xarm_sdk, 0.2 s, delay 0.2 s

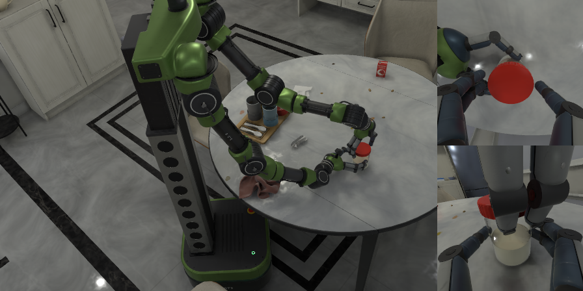R 663 -13 805, 96 25 -12, 25 -97 0, 62, tips 0 -40 145, 12 39 147, -12 39 146. L 668 -11 857, -1 -1 -100, 87 50 -1, 84, tips 0 51 145, 12 -49 147, -12 -49 147. Base. Camera 277 -1228 2188, -12 70 -71, 99 2 -15
right.set_servo_cartesian([663.2, -13.0, 804.6, -178.2, -83.1, 12.7])
right.set_gripper_position(415)
right.move_thumb(0.0, -39.7, 144.9)
right.move_index(11.5, 39.1, 146.5)
right.move_middle(-11.5, 38.9, 146.5)
left.set_servo_cartesian([668.5, -11.0, 856.5, -179.5, 0.1, 120.0])
left.set_gripper_position(563)
left.move_thumb(0.0, 51.4, 145.1)
left.move_index(11.5, -49.1, 146.7)
left.move_middle(-11.5, -49.5, 146.9)
base.move(0.0, 0.0, 0.0)

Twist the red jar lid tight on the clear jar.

right.set_servo_cartesian([663.4, -12.9, 804.5, -178.0, -83.0, 12.6])
right.set_gripper_position(315)
right.move_thumb(0.0, -19.8, 141.3)
right.move_index(11.5, 20.7, 143.5)
right.move_middle(-11.5, 20.6, 143.5)
left.set_servo_cartesian([670.1, -11.0, 857.1, -180.1, 0.0, 157.0])
left.set_gripper_position(482)
left.move_thumb(0.0, 42.4, 146.1)
left.move_index(11.5, -41.3, 146.7)
left.move_middle(-11.5, -42.0, 146.9)
base.move(0.2, 0.0, 0.0)
